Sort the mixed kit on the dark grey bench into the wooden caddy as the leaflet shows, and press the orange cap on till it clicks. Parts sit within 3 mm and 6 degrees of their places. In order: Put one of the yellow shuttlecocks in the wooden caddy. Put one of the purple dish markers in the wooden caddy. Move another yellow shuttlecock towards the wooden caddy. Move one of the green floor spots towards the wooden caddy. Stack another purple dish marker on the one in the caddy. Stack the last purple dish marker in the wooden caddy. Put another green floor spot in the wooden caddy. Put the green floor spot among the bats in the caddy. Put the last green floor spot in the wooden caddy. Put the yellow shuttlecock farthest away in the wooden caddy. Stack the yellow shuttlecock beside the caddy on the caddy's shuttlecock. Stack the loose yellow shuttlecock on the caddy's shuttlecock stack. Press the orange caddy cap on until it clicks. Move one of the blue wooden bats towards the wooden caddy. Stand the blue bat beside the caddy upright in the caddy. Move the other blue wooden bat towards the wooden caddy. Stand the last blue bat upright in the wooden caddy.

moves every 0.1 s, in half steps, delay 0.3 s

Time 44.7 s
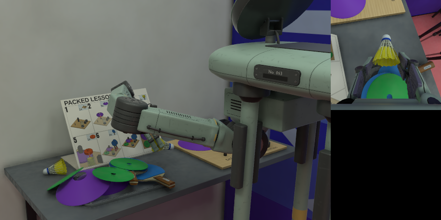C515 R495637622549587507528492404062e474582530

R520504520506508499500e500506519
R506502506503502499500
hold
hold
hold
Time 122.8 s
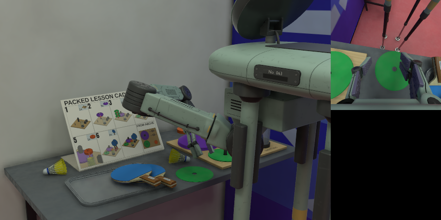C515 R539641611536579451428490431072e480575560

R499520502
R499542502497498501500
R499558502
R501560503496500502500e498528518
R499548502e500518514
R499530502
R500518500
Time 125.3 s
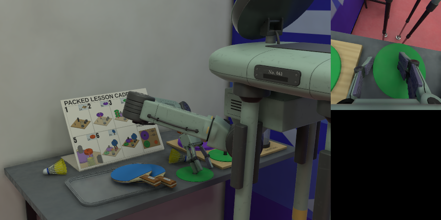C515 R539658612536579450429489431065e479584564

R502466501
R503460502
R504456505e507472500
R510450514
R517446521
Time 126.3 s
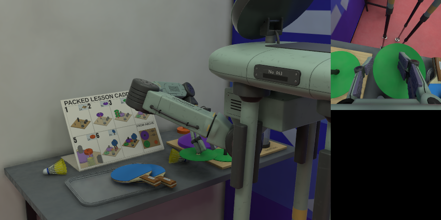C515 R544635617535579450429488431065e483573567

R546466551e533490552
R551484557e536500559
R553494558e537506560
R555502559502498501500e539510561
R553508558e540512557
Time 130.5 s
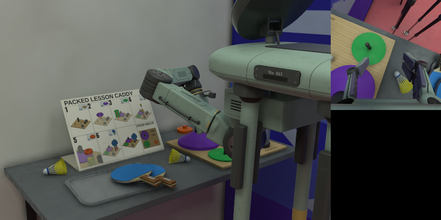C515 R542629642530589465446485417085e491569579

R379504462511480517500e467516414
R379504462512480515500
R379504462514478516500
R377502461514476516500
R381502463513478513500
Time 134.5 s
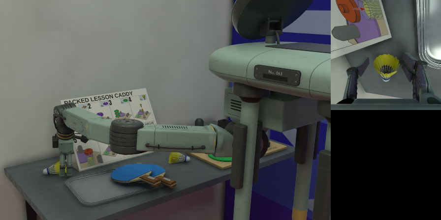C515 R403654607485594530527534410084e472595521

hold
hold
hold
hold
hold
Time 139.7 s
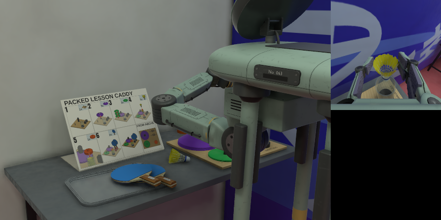C515 R611594678596526510510500401062e500596600

R499542502501500498500
R500556500
R500560500
R500552500
R500544500
R500538500
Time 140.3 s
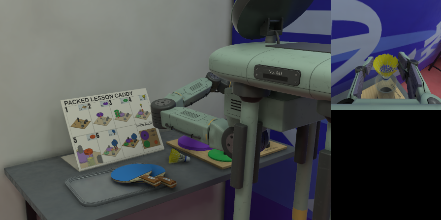C515 R611601678596526510511500401062e500601599

R500530500500500500517
R499518502
hold
R500500500
hold
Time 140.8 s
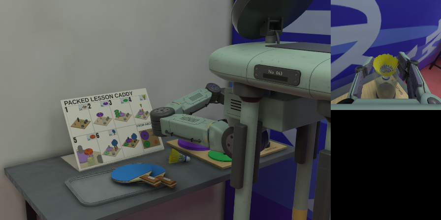C515 R611613678596525510510500401066e499608599

hold
hold
hold
R479492499
R460482495
R451466494
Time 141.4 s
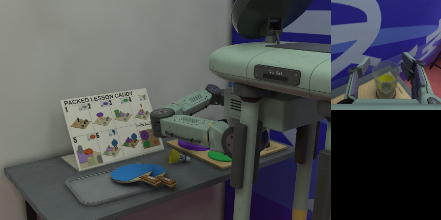C515 R611613678596526510510500401079e499608599

R451458492500500500505
R434470484498502506500e470466469
R415490473498502513500
R400510463498502518500
R396526459499504521500
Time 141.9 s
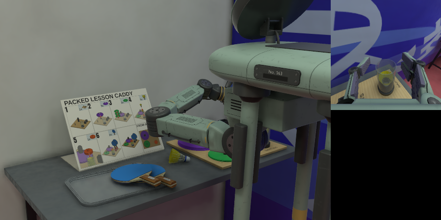C515 R600606677596526510511500401082e495606595

R390534457497504522500
R388534456497504522500
R388534456499504523500e468478439
R391534458499504523500e473476442
R388536456497504522500e477480444
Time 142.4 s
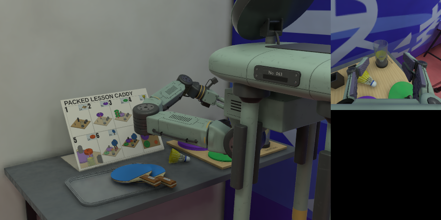C515 R569612665589544508509501400084e482599577

R388536456497504522500e482480450
R390534457497504522500
R390534457497504522500
R389534459497504522500
R385534456496504524500
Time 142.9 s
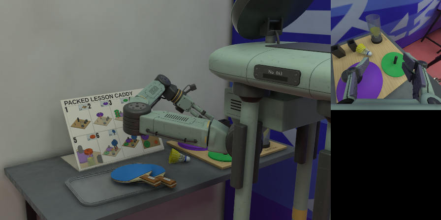C515 R540620654579561506506501400084e476594562

R390532457497504522500e493478462
R391534458499504523500
R391534458499504523500
R398530462499502521500
R421524470496502517500
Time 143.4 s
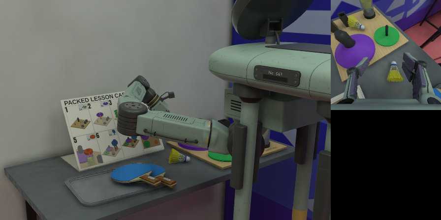C515 R513628644568574503503501400084e474591553

R447518480497502512500
R473510490
hold
hold
hold
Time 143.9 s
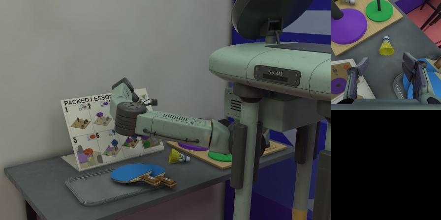C515 R492634636556583501502500400084e473589547

hold
hold
R514518500502500501500
R529538500501498503500
R537552498501496503500e496514488
R539554499e497514486
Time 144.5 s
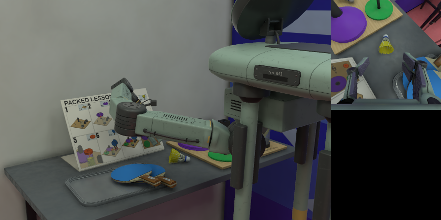C515 R492634636556583501501500400084e473589546

R533546500500498500500
R523534501500498500500
R519528500
R517526499
R517526499
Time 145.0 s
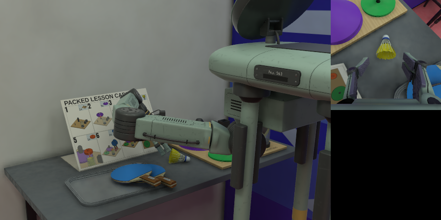C515 R501647636555584502503500400084e472593544

R516522501
R509512501
hold
hold
R500500500500500500472
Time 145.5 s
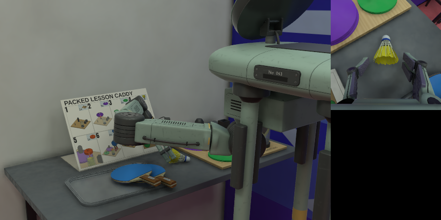C515 R506653636555584502504500400084e472596544

hold
hold
hold
hold
hold
hold
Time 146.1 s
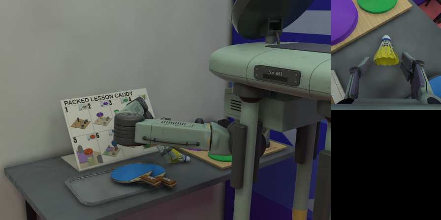C515 R506654636555584502504500400074e472597544

hold
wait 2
R500476500
R500450500
R504432501502502501500
R513422506506506502500
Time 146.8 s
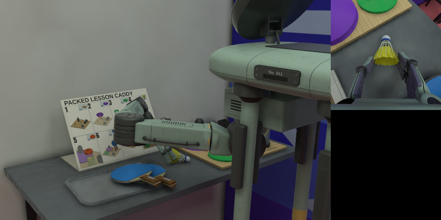C515 R506652636555584503504500400060e472596544

R530408512514512504500
R546396518521518504500e508452505
R555388522526522505500
R557388523526524505500
R557388523526524505500
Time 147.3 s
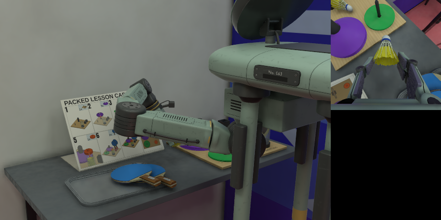C515 R510633637553585505498508400060e473589544

R557390523527524506500
R562392526531526508500
R570400529532530509500e520460532
R577424531536532511500
R585448534537534512500
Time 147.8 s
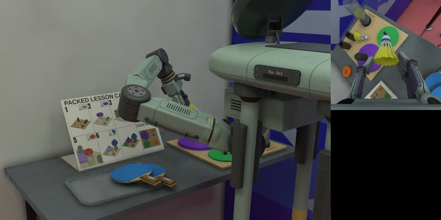C515 R526603643550585515475531408060e476577548

R584474536538534515500
R586486537538536518500
R589494536540536519500
R587498535537536520500e519490541
R585500534536534521500
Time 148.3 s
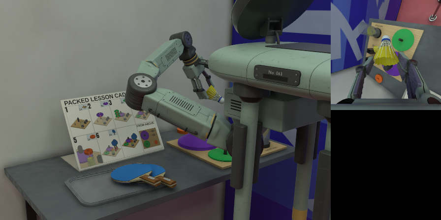C515 R547588652546584528445552434060e481570558

R587502535537534524500
R585506534536534526500e526512562
R587506535535534527500e532512568
R585508534533532526500e537500560
R585508534534532529500e543508566
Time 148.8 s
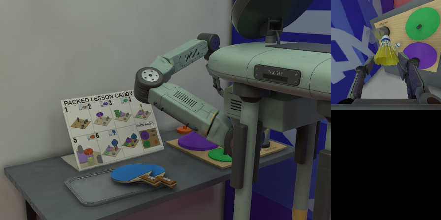C515 R572588662540581543417551480060e488568574

R585512534533532531500e548506565
R586516537531532532500e553494558
R587516535533532533500e557506563
R584514533531530532500e559508560
R570514529526524526500e551498543
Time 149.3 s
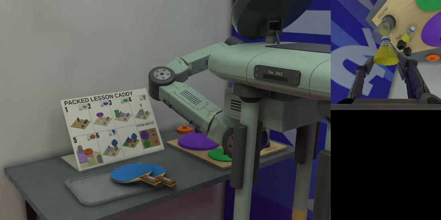C515 R593590670534577554406531515060e498569588

R552510522519518522500e540502533
R528506511511510512500e522510521
hold
R499502502502500501500
hold
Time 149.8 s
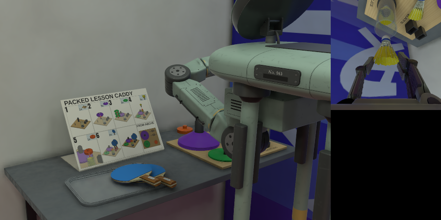C515 R612593677529571564409500541060e513570603

R500500500500500500500
hold
hold
R500520500
R500542500
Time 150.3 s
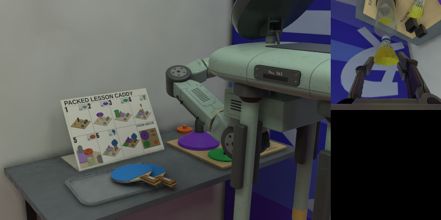C515 R612593677529570565409500541060e513570603

R500558500
R498560499498500499500
R498552499
R500542500
R500538500
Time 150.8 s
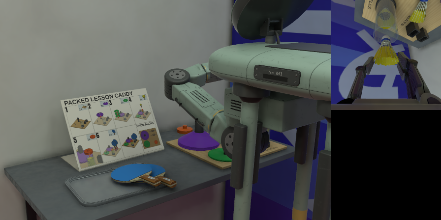C515 R611604677529571565409500541060e511574603

R500532500500500500519
R500518500
hold
R500500500
hold
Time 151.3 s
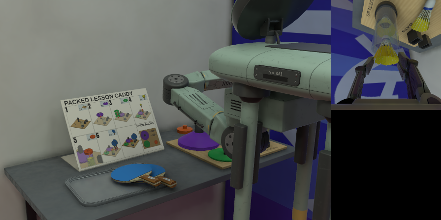C515 R611613677529571564409501541064e510578604

hold
hold
hold
R494484487
R489466474
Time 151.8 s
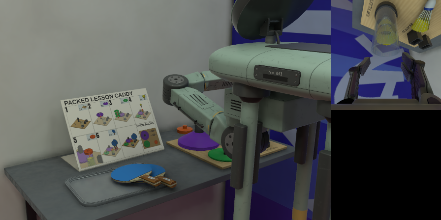C515 R611613677529571564409501541079e510578604

R487448468e488478482
R487442472498498499505e492474483
R486444484493488493500e499478490
R486450496485476486500e507482497
R486466507480468480500e514486504
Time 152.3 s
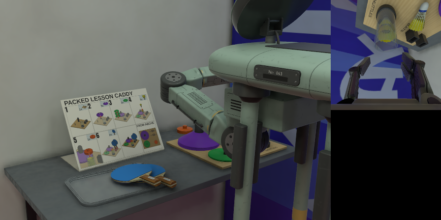C515 R609605672529571565409501541079e508575601

R486482515476462478500
R486488517476460475500
R487490516476460475500
R486490517475458476500
R486492517476458478500
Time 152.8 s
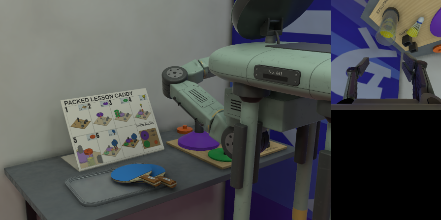C515 R605595673525576560403520514084e510571601

R486494517478458479500
R486494517478456479500
R486494517478456479500
R486494515480456480500
R486496515480456482500
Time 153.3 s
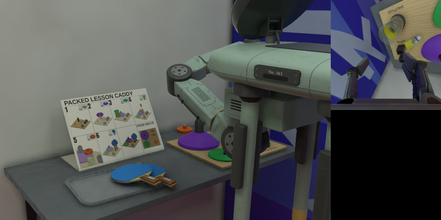C515 R602593677521584551413539471084e514569603

R486496517479454484500e522508517
R486498517479454484500e524522525
R486500517481454485500e523514520
R487502516481452485500
R487500516483452486500
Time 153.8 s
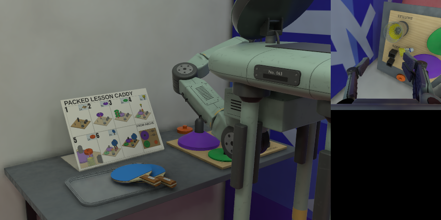C515 R598591682516590541441542431084e519568606

R485500516482450488500
R486502517483452489500
R487504516483450489500
R487506516484452492500
R485510516484450492500
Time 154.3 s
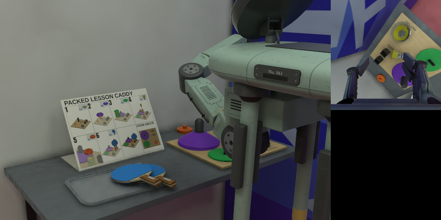C515 R594592686512594531483533407084e525569609

R486516517484450492500
R485526516484448495500
R487534516486450496500
R487546516485450497500
R485558516487448498500
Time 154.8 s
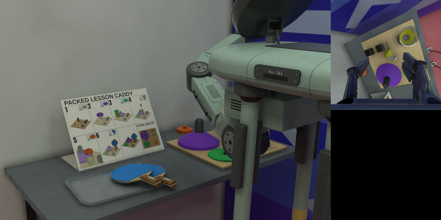C515 R591595690508598521529518406084e532568612

R485570516488448500500
R486576517488448500500
R486576517486448500500
R487572516487450501500
R489564514490458501500
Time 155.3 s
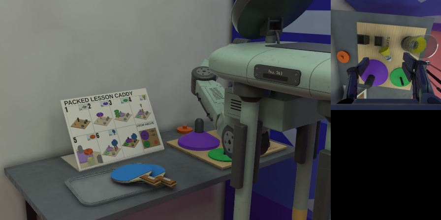C515 R587609695502599510570506429084e537573615

R491552511493466500500
R494530506496480499500
hold
hold
hold
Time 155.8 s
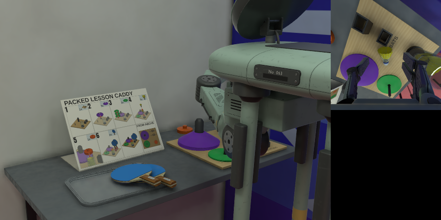C515 R584626698500600500592500460084e542581619

hold
R502522501499502502500
R502546501497504501500
R503566502496506502500
R502568501496506502500
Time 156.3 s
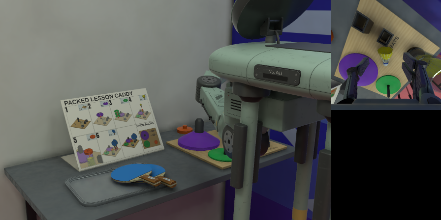C515 R584628698500600500592500461084e542582620

R503558499
R500542500
R500532500
R500530500
R500530500
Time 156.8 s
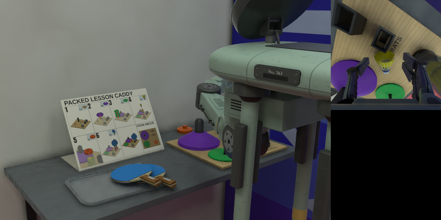C515 R585643699499600498590500457084e542590621

R498528499
R498516499
R500504500
hold
R500500500500502500472
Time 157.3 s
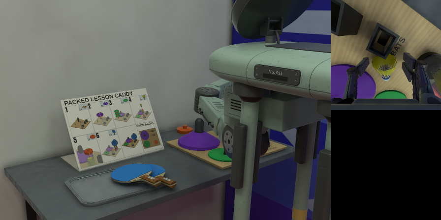C515 R584650698499600498590500457084e541593621

R500500500
R500500500500500500500
hold
hold
hold
hold
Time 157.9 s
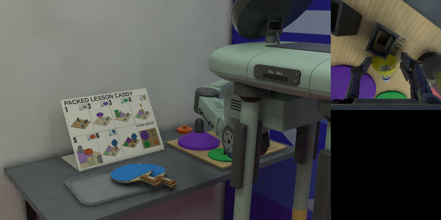C515 R585650698499600498590500457071e541593621

hold
R500476500
R500452500
R501432498501500498500
R502426497502500497500
R508410495509502494500
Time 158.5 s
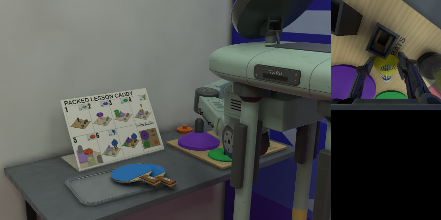C515 R584647699499600498590500457059e541591621

R514394490515504488500
R516384486517506485500
R516384486515506484500
R518382488518506483500
R519384486518506483500
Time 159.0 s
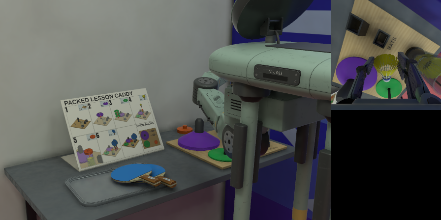C515 R586626697504600504589498455059e538581618

R523398484522508481500
R526422481528508475500
R530454479535510472500
R532480476538510470500
R535494472541510470500
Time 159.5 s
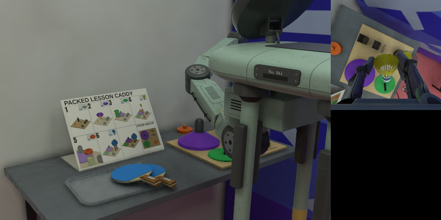C515 R591596693520596521586493449059e530570612

R535500472541510470500
R535504472542510468500
R536510471544510469500
R536516471545508472500
R536518471545508472500
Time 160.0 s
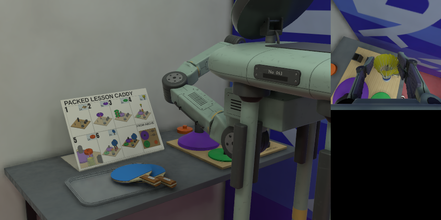C515 R600589687545575549579492439059e509577602

R532518473541508474500
R528518475534506477500
R517510485520504487500
R507506493509502494500
R500502500501500498500
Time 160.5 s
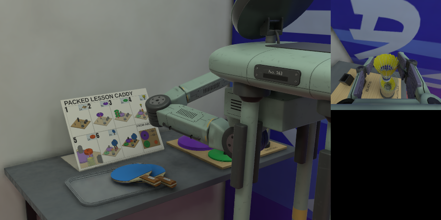C515 R609592679564536568573499432059e495598595

hold
hold
hold
R498520499501500498500
R497540498504500498500
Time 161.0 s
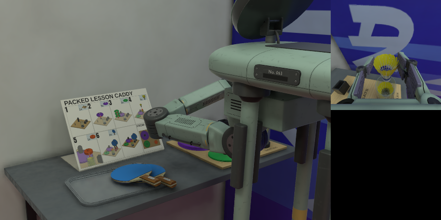C515 R611594677567526570572500431059e494607594

R495556497507500497500
R493560496507502497500
R496554495
R498544499501500498500e499536487
R500538500e501528491
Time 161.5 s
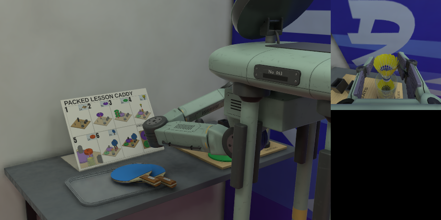C515 R610604676568522570572501430059e494618591

R500532500500500500520e500520493
R500518500
hold
hold
hold
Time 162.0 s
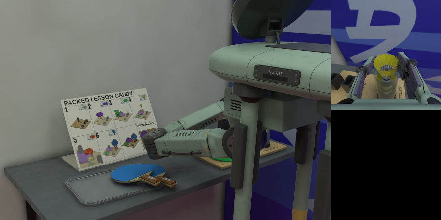C515 R610613676568521570572501430061e494625589

hold
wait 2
R484492485
R470482469
R462464463
R459456468498500503465
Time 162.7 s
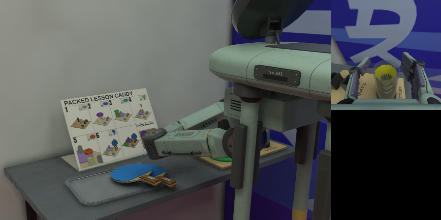C515 R610613676568521570572501430079e494625589

R431474489487500516500
R402502508477502528500
R382520521470502535500
R375528526466502538500
R375532526466502538500
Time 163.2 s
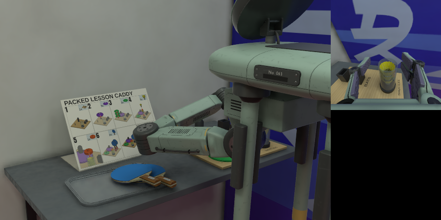C515 R598606669567527569572502430076e484614579

R375532524466504538500
R376532522464504536500
R378532523463504538500
R374534525465504539500
R373534527465504539500
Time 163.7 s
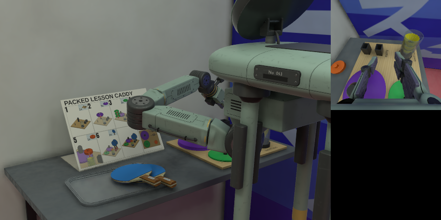C515 R565613676552565555569506428044e480590571

R375532524463504538500
R375532524463504538500
R375532524465504539500
R385532523466502538500
R406524520473502530500
